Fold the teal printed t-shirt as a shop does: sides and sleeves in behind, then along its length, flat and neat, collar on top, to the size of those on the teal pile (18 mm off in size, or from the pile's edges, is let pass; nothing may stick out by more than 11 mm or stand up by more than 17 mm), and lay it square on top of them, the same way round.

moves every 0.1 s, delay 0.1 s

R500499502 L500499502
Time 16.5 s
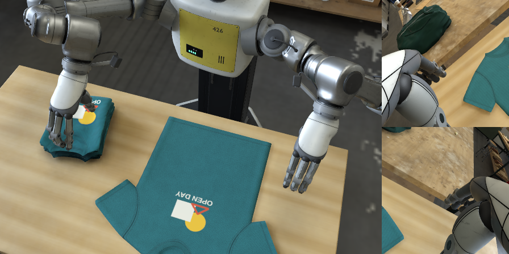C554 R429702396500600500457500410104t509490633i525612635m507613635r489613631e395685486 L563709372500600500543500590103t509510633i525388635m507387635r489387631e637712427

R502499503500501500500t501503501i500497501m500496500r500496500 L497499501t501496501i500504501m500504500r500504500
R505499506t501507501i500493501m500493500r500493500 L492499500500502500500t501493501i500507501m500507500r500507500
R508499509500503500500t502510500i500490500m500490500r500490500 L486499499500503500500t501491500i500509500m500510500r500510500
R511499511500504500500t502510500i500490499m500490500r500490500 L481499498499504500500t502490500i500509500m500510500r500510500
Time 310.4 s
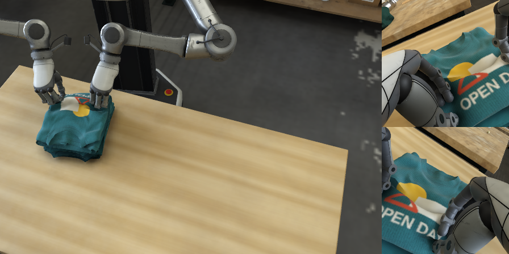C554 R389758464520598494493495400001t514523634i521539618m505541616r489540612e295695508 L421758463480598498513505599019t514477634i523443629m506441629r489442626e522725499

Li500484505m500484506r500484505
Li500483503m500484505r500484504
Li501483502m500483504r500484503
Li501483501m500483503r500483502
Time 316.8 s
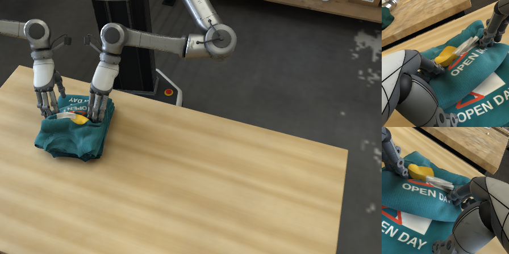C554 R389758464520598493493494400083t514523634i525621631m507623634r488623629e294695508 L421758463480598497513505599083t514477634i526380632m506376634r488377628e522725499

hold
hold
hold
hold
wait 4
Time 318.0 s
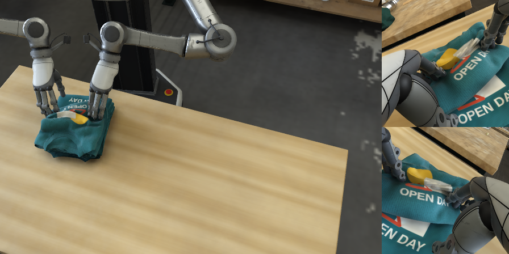C554 R389755464520598493493494400071t514523634i524610635m507610635r489611631e294693508 L421755463480598497513505599069t514477634i524393637m506390635r489388631e522723498

R500490501i500491500m500489500r500489500 L500489501i500506498m500510500r500510500
R500490501i500491500m500490500r500490500 L500491501i500506499m500510500r500510500
R501491501t500501500i500490500m500490500r500490500 L500492501i500508500m500510500r500511500
R501493500i500489500m500490500r500490500 L500493501i500510500m500510500r500511500
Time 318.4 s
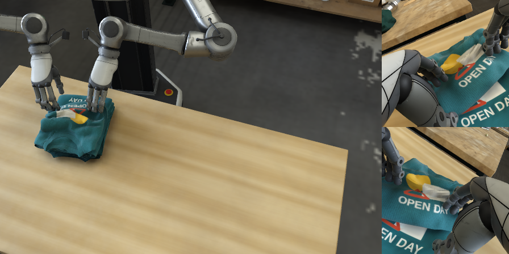C554 R389751464520598493493494400055t514525634i525597635m507596635r489597631e294690508 L421751463480598498513505599055t514475634i525402635m506404635r489402631e522721497

R500494500500499500500i500489500m500489500r500489500 L500494501499500500500i500510500m500511500r500510500
R500495500499498500500i500490500m500489500r500489500 L500495501i500510500m500511500r500510500e500496498
R500496499499498500500i500490500m500489500r500489500 L499496501499500500500i500510500m500511500r500510500e500496498
R500498499499498500500t500501500i500498500m500499500r500494500 L499497500i500511500m500505500r500506500
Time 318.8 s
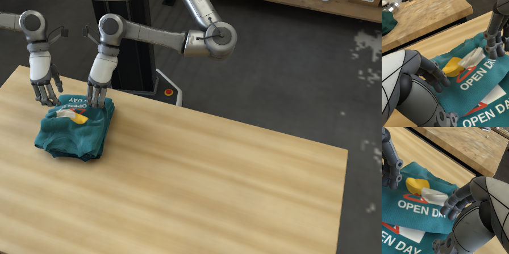C554 R389749464520598493495494400040t515526634i525583635m507582635r489583631e293689508 L421749463480598497513506599041t514474634i525416635m506418635r489416631e522720496

R501498498499498500500t501515497i500493499m500497499r500496500 L500498500499500500500i500504500m500505500r500505500
R501499498499497500500t500499500i500498500m500497500 L500499501i500504500r500504500
R501499498499497500500t500501500i500497500m500498500r500498500 L500499501498500501500t500493499i500503500
R500499498498497500500t500511497i499491498m500495499e498496501 Lt500501500i500500501r500501500
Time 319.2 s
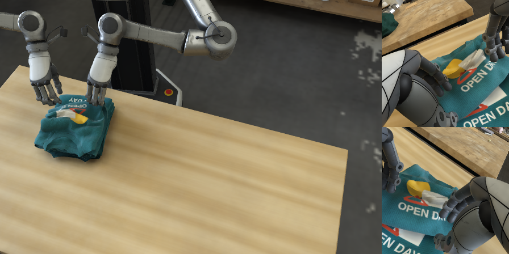C554 R390749462520598493499493400030t515531633i525577635m507577635r489577631e293689509 L421749462479598495513507599034t515474634i525424635m506424635r489423631e522720496

R500499498498497500500t499496501i500499500m500499500e498496501 L500500501498500500500t500498500i500501500m500501500
R500499498498497500500e498501502 Lt499503501i501500500m500500501
R501499498499496500500m500501501 L499499500499500500500i500501500m500500501
R501500498499496500500 L499499500498500500500m500499500
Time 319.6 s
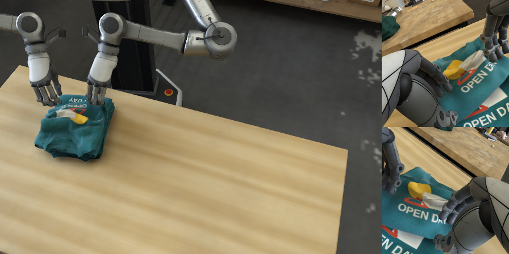C554 R390749461520598491503490401031t515528634i525575635m507576635r489576631e292688509 L421749462479598493513510599032t515473634i525425635m506424636r489423631e521720496

R500499497498496499500 Lm500500499
R500499497498497499500 L500499501498499501500
R501499497498497500500
R501499498498496500500 L500500501499500500500
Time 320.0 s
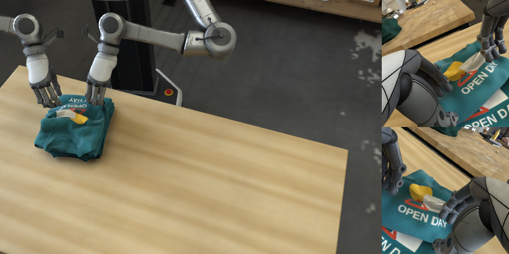C554 R390749459521597490509488401034t514526635i525576635m507576636r489576631e291688510 L420749462478597490512512599033t514474634i525425636m506424635r489423631e521722497

R501499498499496500500 L500500500498500500500
R501500498499497500500
R501500497498497499500 L499499501499500500500
R500499498498497499500 L499499501498500500500
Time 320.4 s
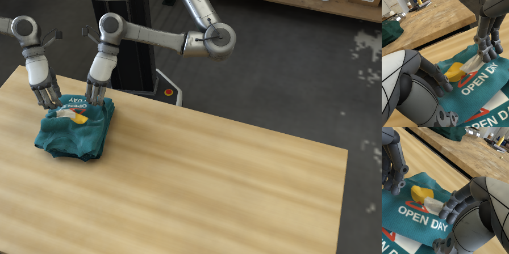C554 R390749458522597489514486402034t514526635i525576635m507576636r489576631e290689511 L420749461478597488512514598033t514474634i525425636m506424635r489423631e521722497

R500499498499497500500
R500499498499497500500
R501499499 L500500500499500500500
R500499499499498500500
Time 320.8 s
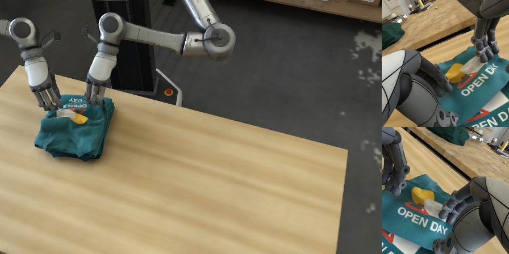C554 R390749457523597489518484403034t514526635i525576635m507576636r489576631e290689512 L420749461478597487512516598033t514474634i525425636m506424635r489423631e521723497

R500499499
R500499500499499500500 L500499501499500501500
R501499500
hold
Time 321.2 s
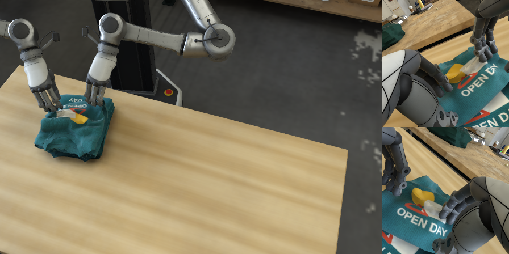C554 R391749456523597488520483404034t514526635i525576635m507576636r489576631e290689512 L420749461478596485512517598033t514474634i525425636m506424635r489423631e521723497

R500499501500499500500
R500499501
hold
hold
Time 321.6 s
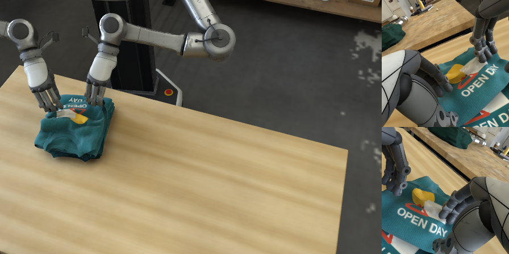C554 R391749456523597488521483404034t514526635i525576635m507576636r489576631e289689512 L420749461478596485512517598033t514474634i525425636m506424635r489423631e521723497

R501500502
R501501503 L501500502
R500502504 L501502503
R500503505 L500503504
R501504506 L500504504500500499500
